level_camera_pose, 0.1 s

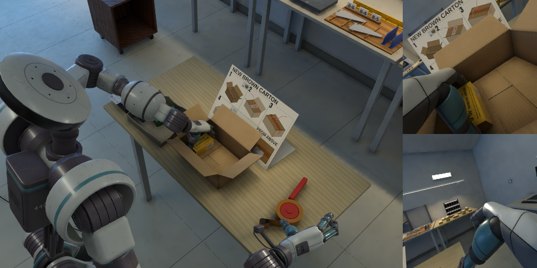R 308 1123 616, 24 55 80, 95 -30 -8, 119, tips 21 -14 152, 30 130 154, 6 130 155. L -23 1445 1196, -1 100 0, -75 -1 -66, 114, tips 21 16 151, 30 -119 155, 6 -118 154. Base. Camera 1483, -1 75 66, 100 1 0
R577781404524555580595470492119t500500500i500500500m500500500 L494861549499600500425499434114t500500500i500500500m500500500 B500500500

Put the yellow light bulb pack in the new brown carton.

L494861549499600500425500434119t500501500i500493500m500491500
